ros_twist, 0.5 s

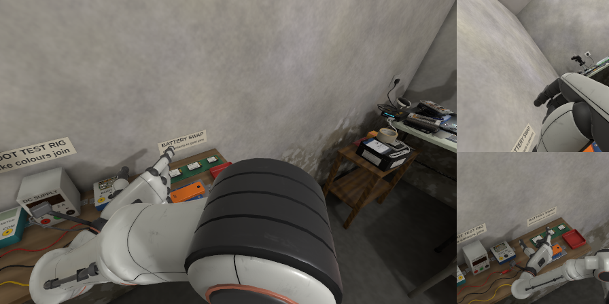R 503 257 178, 99 -5 -13, 0 -94 34, 87, tips 22 -9 176, 22 137 178, 9 62 106, -14 57 94, -30 55 85. Camera 25 138 548, 77 -18 -61, -23 -97 0

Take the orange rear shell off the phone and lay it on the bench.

twist: {linear: {x: 0.081, y: -0.004, z: 0.013}, angular: {x: -0.32, y: 0.40, z: 0.42}}
gripper: {position: 0.053}
thumb: {thumb_x: 0.000, thumb_y: 0.041, thumb_z: 0.001}
index: {index_x: 0.000, index_y: -0.038, index_z: 0.001}
middle: {middle_x: 0.000, middle_y: 0.000, middle_z: 0.000}
ring: {ring_x: 0.000, ring_y: 0.000, ring_z: 0.000}
little: {little_x: 0.000, little_y: 0.000, little_z: 0.000}
